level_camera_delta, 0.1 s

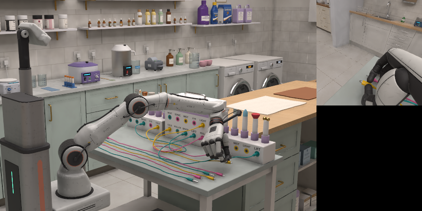R 307 704 1911, 29 89 -34, -51 -16 -85, 0, tips 24 51 155, 26 78 157, 10 63 91, -14 59 81, -31 59 73. Base. Camera 746, 0 22 98, 100 0 0

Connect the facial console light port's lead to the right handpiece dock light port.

R507493512501482500500t501507497i501493496m500500499r499501498l501500500 B500500500
